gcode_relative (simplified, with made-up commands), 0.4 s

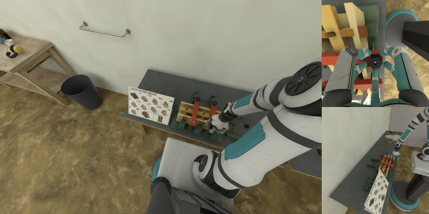R 370 -74 208, 0 0 -100, -52 86 0, 46, tips 0 -31 146, 30 -10 146, 18 25 146, -19 25 146, -29 -10 146. Base. Camera 5 206 949, 48 14 -86, 29 -96 0

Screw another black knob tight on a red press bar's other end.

G91 G1 X-0.1 Y0.1 Z0.2 A-0.2 B0.0 C28.0 S30.3
M100 (thumb) 0.0 6.8 -0.1
M100 (index) -5.1 1.8 0.2
M100 (middle) -2.0 -3.7 0.1
M100 (ring) 4.1 -4.9 -0.1
M100 (little) 4.9 1.8 0.3
